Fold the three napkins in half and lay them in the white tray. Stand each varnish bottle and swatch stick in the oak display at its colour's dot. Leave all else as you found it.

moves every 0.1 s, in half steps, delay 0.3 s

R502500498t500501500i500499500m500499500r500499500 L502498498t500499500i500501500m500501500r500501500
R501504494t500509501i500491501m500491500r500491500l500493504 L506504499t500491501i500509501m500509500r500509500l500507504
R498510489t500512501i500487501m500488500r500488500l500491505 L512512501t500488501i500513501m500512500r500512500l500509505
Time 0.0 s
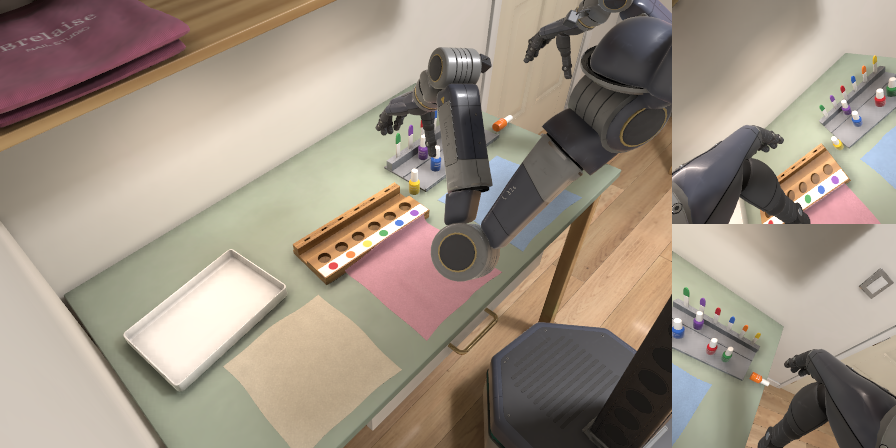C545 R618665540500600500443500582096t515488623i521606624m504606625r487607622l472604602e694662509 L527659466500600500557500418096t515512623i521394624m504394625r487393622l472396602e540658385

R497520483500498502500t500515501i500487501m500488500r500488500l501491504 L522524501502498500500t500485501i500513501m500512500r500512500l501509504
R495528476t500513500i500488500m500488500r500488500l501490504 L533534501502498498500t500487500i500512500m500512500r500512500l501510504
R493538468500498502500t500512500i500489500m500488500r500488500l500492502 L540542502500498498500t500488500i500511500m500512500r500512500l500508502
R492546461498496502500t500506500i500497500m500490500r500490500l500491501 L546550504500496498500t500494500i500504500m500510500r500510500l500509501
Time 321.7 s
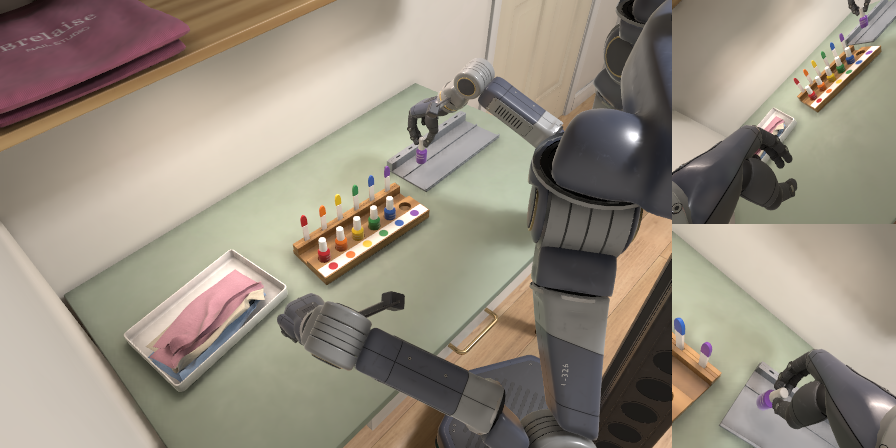C545 R539695511499600501430498571008t516535624i524559625m506558625r489543556l478542551e616680456 L478685365496600507547509412021t515472624i523435625m506435625r490460566l479461559e554664306

R487498436500498500500
R481500435500496500500
R474502437
R469504442
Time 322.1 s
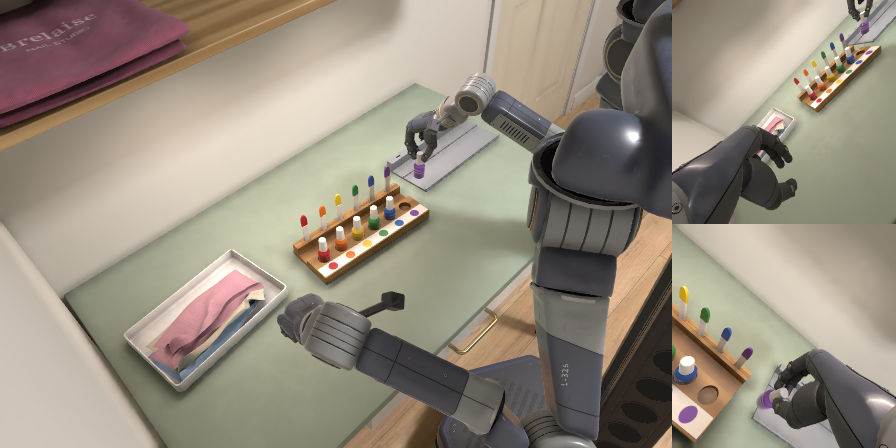C545 R536695497498600502428497570008t516535624i524559625m506558625r489543556l478542551e618681449 L478685365496600507547509412021t515472624i523435625m506435625r490460566l479461559e554664306

R467508452
R471516463
R481520473
R491520486
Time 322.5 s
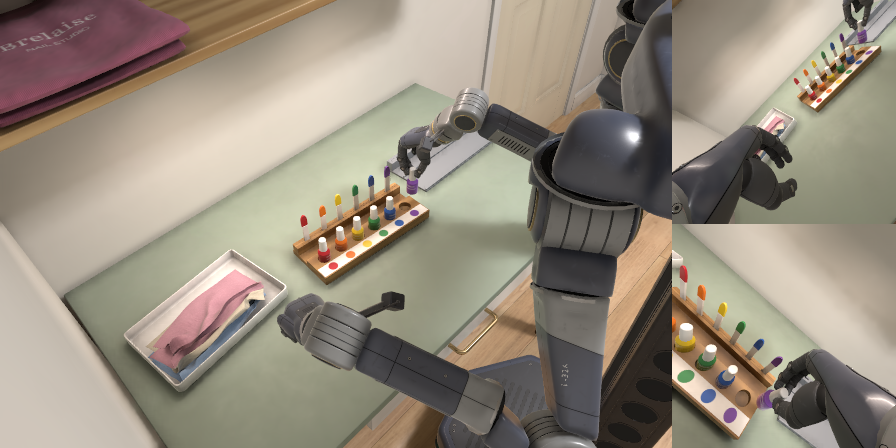C545 R530696483498600503427497569008t516535624i524559625m506558625r489543556l478542551e618681448 L478685365496600507547509412021t515472624i523435625m506435625r490460566l479461559e554664306

R497516495
hold
R502500500
hold
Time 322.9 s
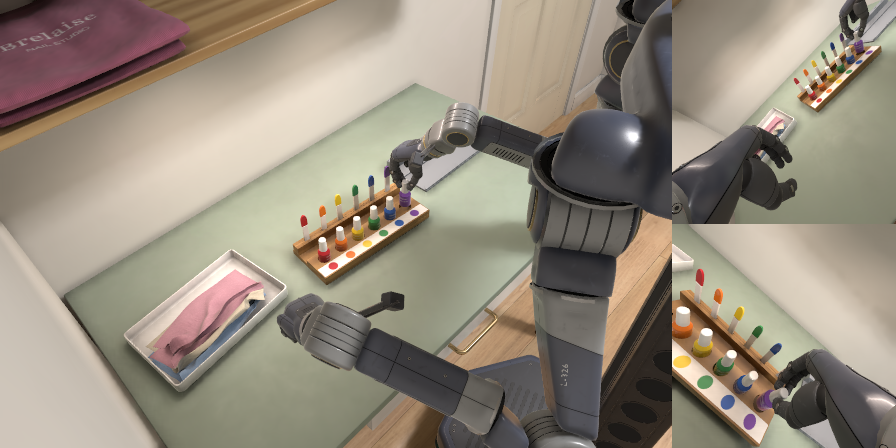C545 R526700478498600502427497569008t516535624i524559625m506558625r489543556l478542551e617681449 L478685365496600507547509412021t515472624i523435625m506435625r490460566l479461559e554664306

hold
R502500500502500500500
R502502500
R504504501
R504506501
R502508500
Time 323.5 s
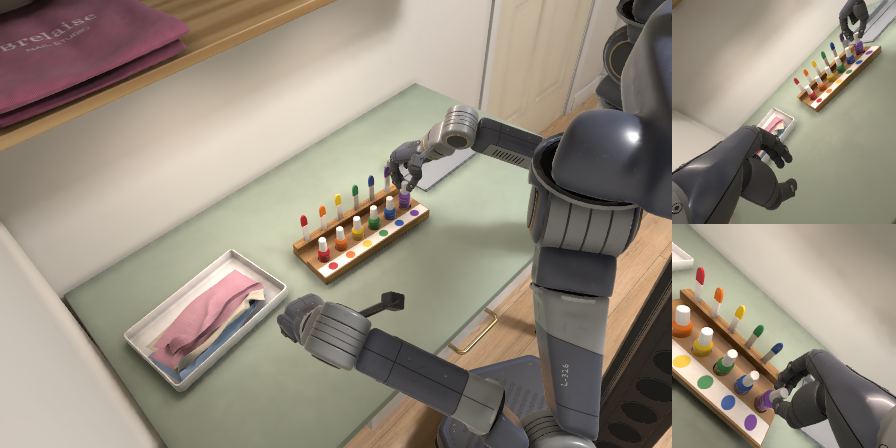C545 R525701478498600503427496569008t516535624i524559625m506558625r489543556l478542551e617681449 L478685365496600508547509412021t515472624i523435625m506435625r490460566l479461559e554664306

R502508500
R502508500
R502508500500500500500
R502508500
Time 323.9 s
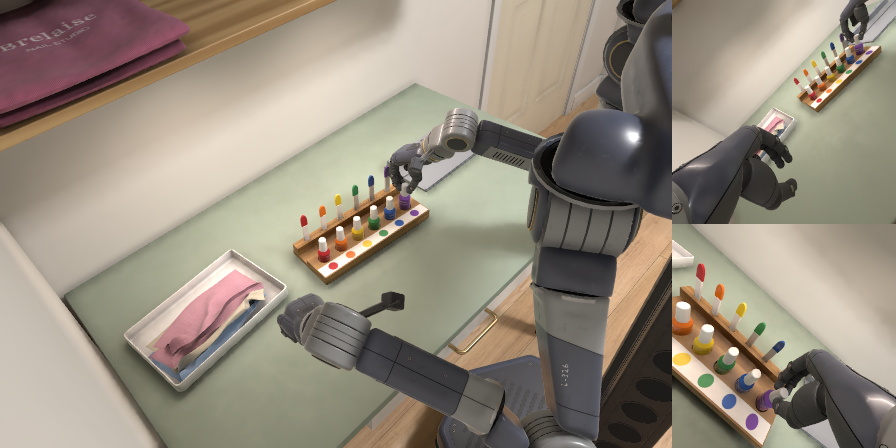C545 R525702478498600503427496569008t516535624i524559625m506558625r489543556l478542551e618681448 L478685365496600508547509412021t515472624i523435625m506435625r490460566l479461559e554664306

R502506500
R504504501
R504504501
hold
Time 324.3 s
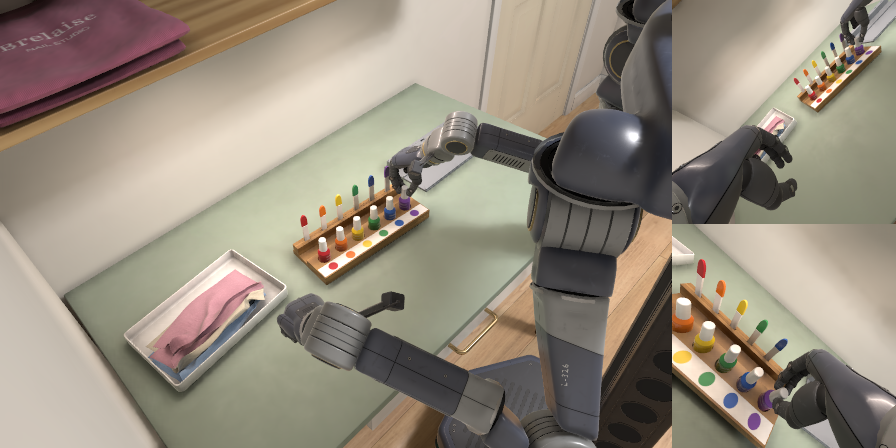C545 R525704478498600503427497569008t516535624i524559625m506558625r489543556l478542551e619681447 L478685365496600508547509412021t515472624i523435625m506435625r490460566l479461559e554664306

R502500500
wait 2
Rt501507498i499496499m500496499
Rt501500500i500499500m500499500
Rt500498500i500501500m500501500
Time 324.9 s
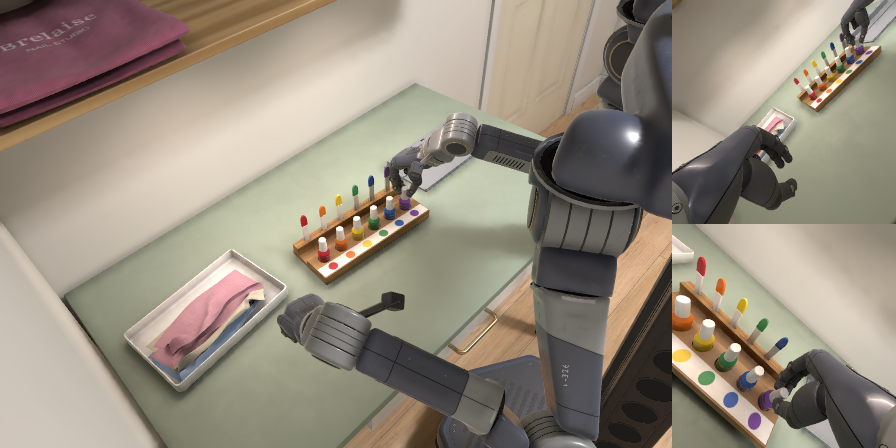C545 R525705478498600503427497569008t516535624i524559625m506558625r489543556l478542551e619681447 L478685365496600508547509412021t515472624i523435625m506435625r490460566l479461559e554664306

Rt500498500i500503500m500503500
Rt500497500i500504500m500504500
Rt500493500i500508500m500509500r500499502l500499501
Ri500506500m500507500r501497503l501497503
Rt499496500r500498506l500499504
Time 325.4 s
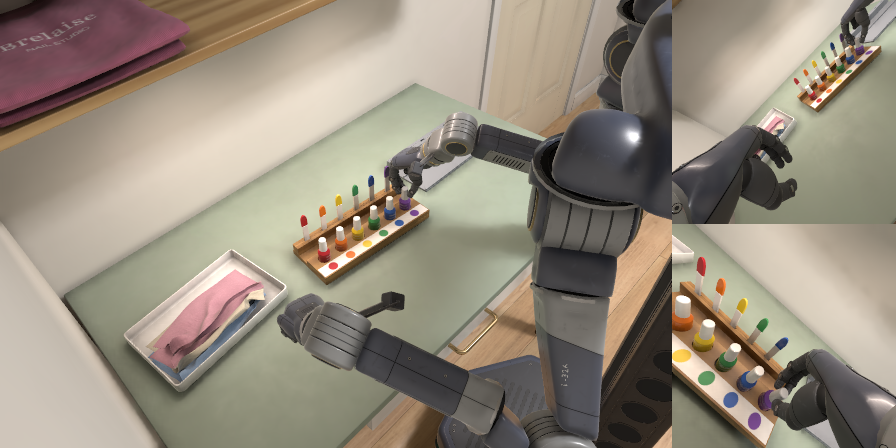C545 R525705478498600503427497569013t516533624i524561625m506560625r489543556l478542551e619681447 L478685365496600508547509412021t515472624i523435625m506435625r490460566l479461559e554664306

Rr500499504l500499503
Rl500501504
R502496500t500499500r500500502l501499504
R502492500
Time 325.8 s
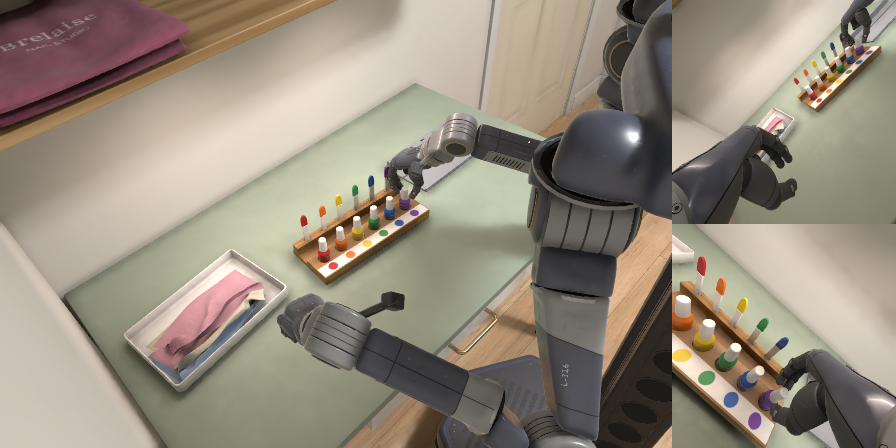C545 R525705478498600503427497569027t516526624i524568625m506568625r490540559l478540554e619681447 L478685365496600508547509412021t515472624i523435625m506435625r490460566l479461559e554664306

R502486500r500500502l501499502
R502480500r500500502
R502474498r500500502
R504468499r500500502
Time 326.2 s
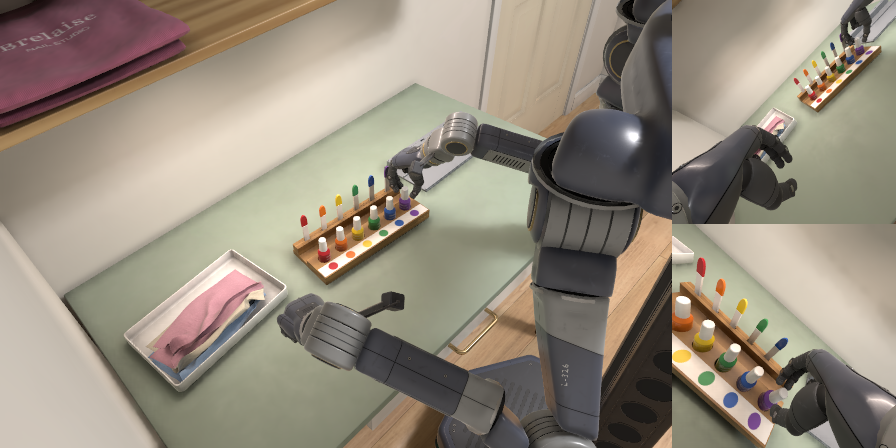C545 R525704478498600503427496569028t515525624i524568625m506568625r490540563l478539558e619681447 L478685365496600508547509412021t515472624i523435625m506435625r490460566l479461559e554664306

R505468497
R507472495
R507478495
R505484497
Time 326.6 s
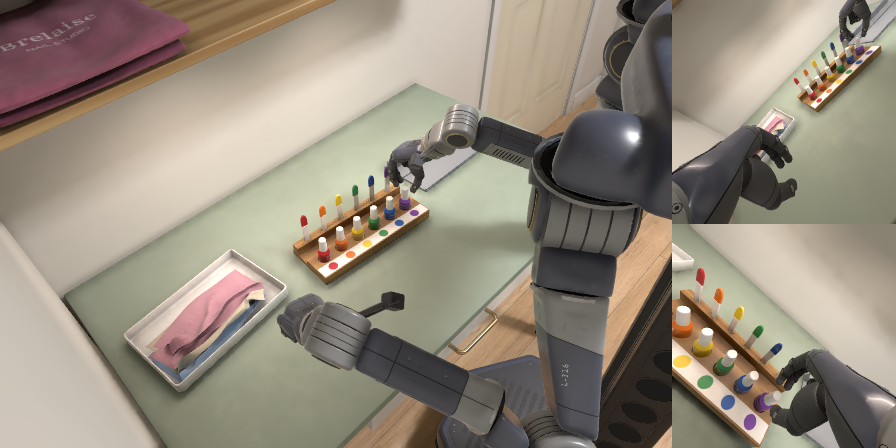C545 R526699478498600503427496569028t515525624i524568625m506568625r490540565l479539559e617681449 L478685365496600508547509412021t515472624i523435625m506435625r490460566l479461559e554664306

R502490498
hold
hold
hold
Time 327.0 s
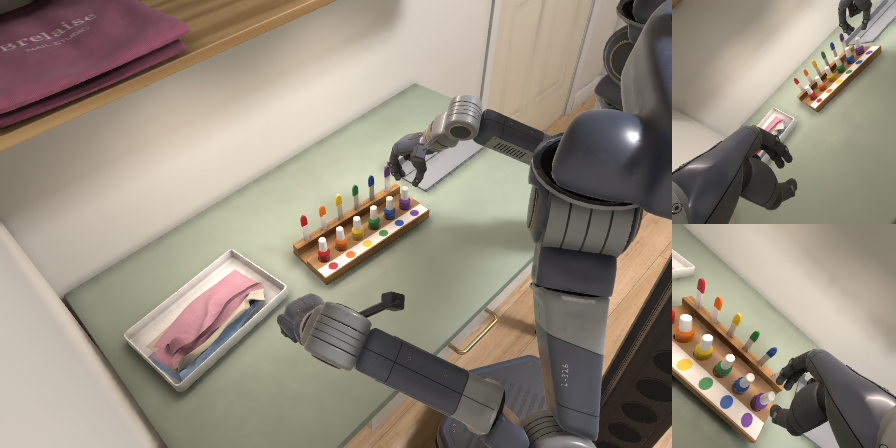C545 R526694477498600503427496569028t515525624i524568625m506568625r490540566l479539559e616681451 L478685365496600508547509412021t515472624i523435625m506435625r490460566l479461559e554664306

R509496498t500491500i500509500m500509500 Lt500509500i500490500m500490500
R515492497500498500500t500483500i500517500m500517500 L504496499t500517500i500482500m500482500
R522488494t500476500i500523500m500523500 L504492499t500524500i500476500m500477500
R528486492498498500500t500474500i500525500m500525500 L504492499t500526500i500475500m500475500
R535482491498496500500t500479499i500520499m500521500 L504492499t500524499i500481500m500476500
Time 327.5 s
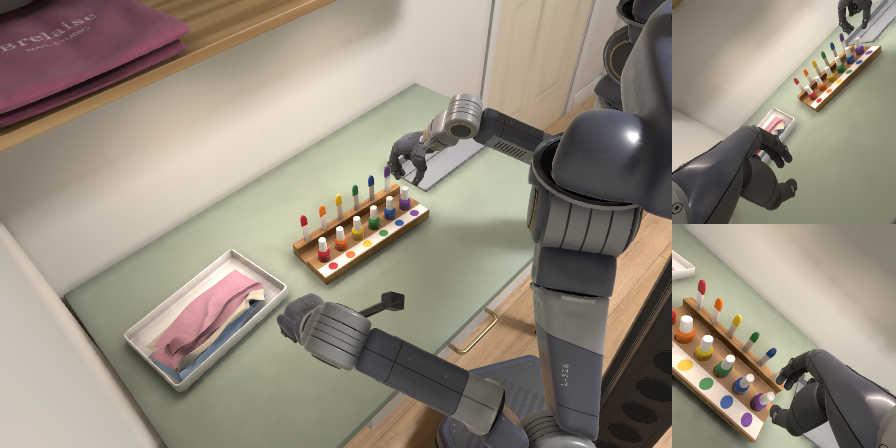C545 R527693477498600503427496569032t515523624i524570626m506571625r490540566l479539559e616681451 L478685365496600508547509412026t515474624i523433625m506433625r490460566l479461559e554664306

R539480490498494498500t500488498 L505490497
R541478490i500504499 L505488497i500493499
R541478488498496500500 L505488497
R541478488498494500500 L505490497
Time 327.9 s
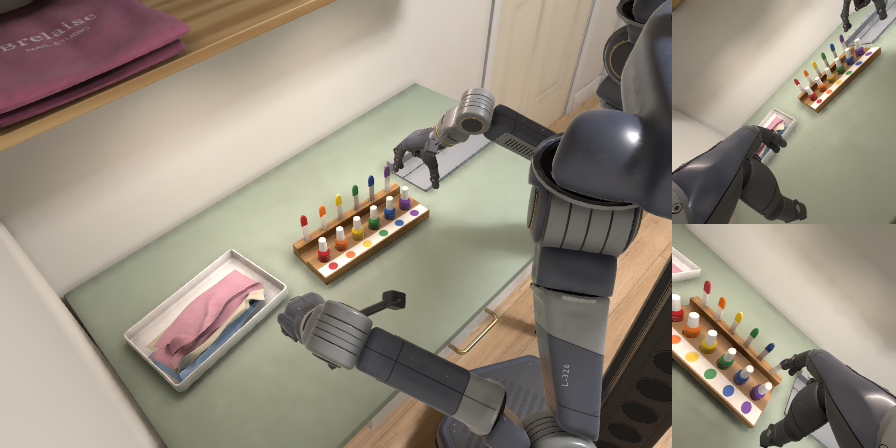C545 R532690475498600502426497567095t515492624i524602626m506601626r490540566l479539559e619681447 L478684365496600508547509412090t515505624i524401626m506401626r490460566l479461559e554664306

R541478488 L505490497
R541478488498496498500 L504488499
R539478490498496498500 L506488499
R535482491498496498500 L506492499
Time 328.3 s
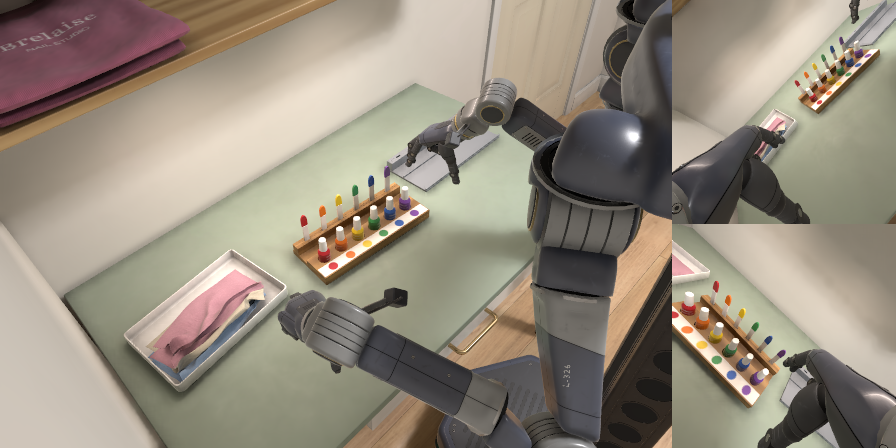C545 R541685473499600501423498564096t515488623i524606624m506606626r490540566l479539559e623681441 L479682364496600507547509412096t515512623i524396625m506394625r490460566l479461559e554663305

R530484492500496500500 L505492497
R524488493500498500500
R517492495 L502496498
L502496500
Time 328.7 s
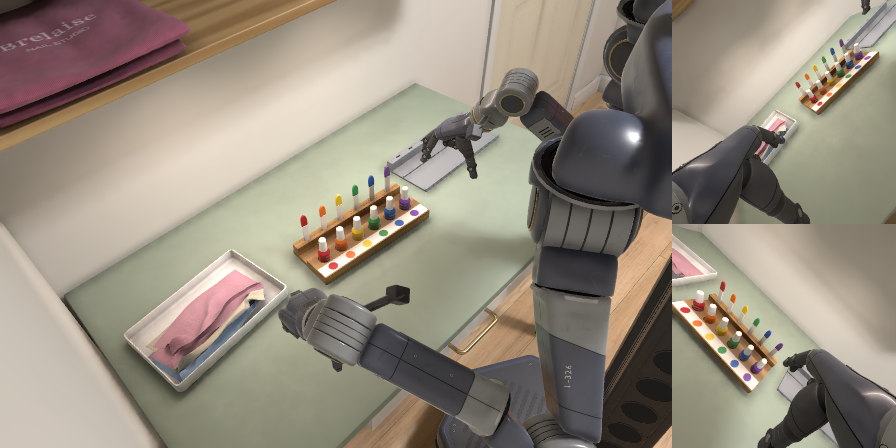C545 R549681470500600500421500562096t515488623i524606624m506606626r490540566l479539559e626681437 L479680364496600508547509412096t515512623i524396625m506394625r490460566l479461559e554662304

R504498501498498500500
hold
R504500501500500500500
hold
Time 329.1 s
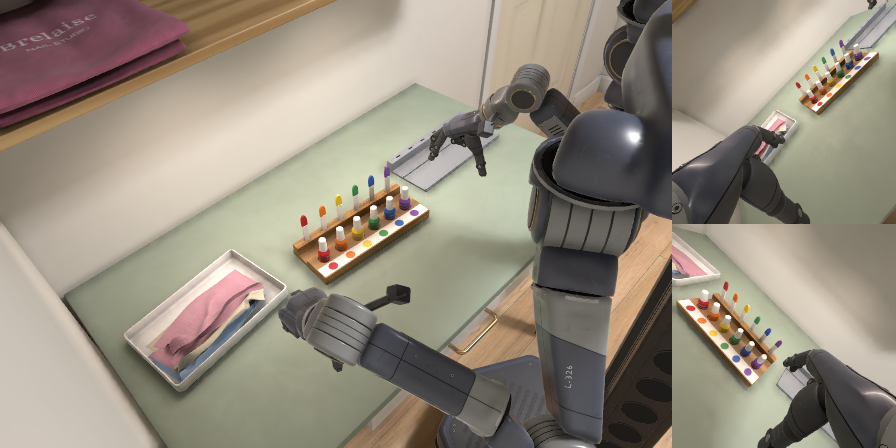C545 R552679469500600501421500561096t515488623i524606624m506606626r490540566l479539559e627680434 L479679363496600508547509412096t515512623i524396625m506394625r490460566l479461559e553662304

hold
hold
hold
L504498501
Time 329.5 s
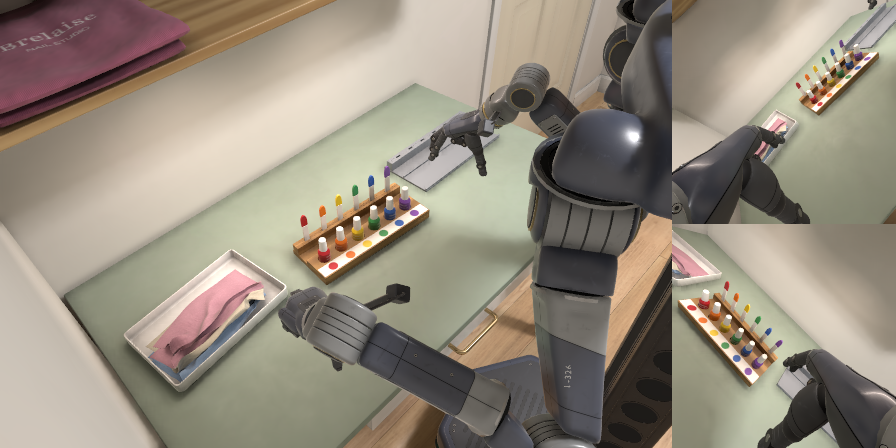C545 R553679469500600500420500561096t515488623i524606624m506606626r490540566l479539559e627680435 L479679364496600508547509412096t515512623i524396625m506394625r490460566l479461559e553662304

hold
hold
hold
hold
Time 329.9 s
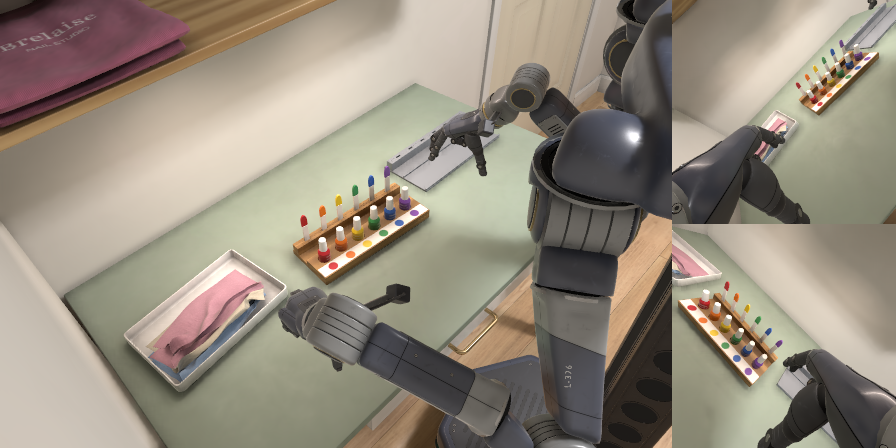C545 R553679469500600500420500561096t515488623i524606624m506606626r490540566l479539559e627680435 L479679364496600508547509412096t515512623i524396625m506394625r490460566l479461559e553662304

hold
hold
hold
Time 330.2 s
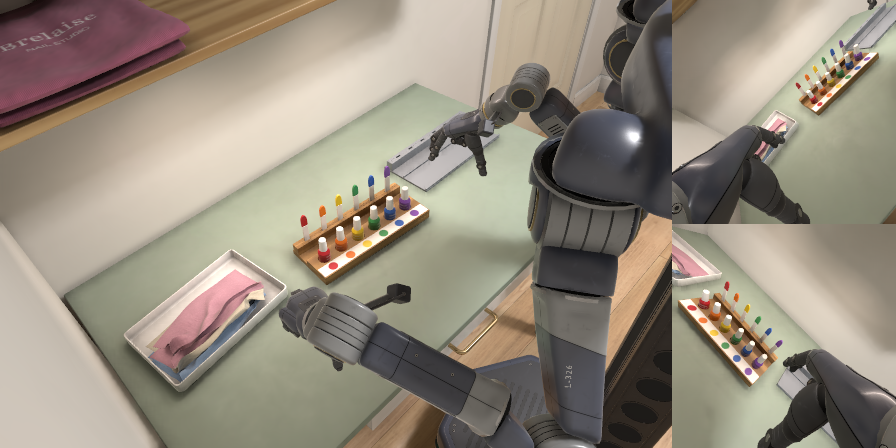C545 R553679469500600500420500561096t515488623i524606624m506606626r490540566l479539559e627680435 L479679364496600508547509412096t515512623i524396625m506394625r490460566l479461559e553662304

hold
hold
hold
hold
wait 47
done
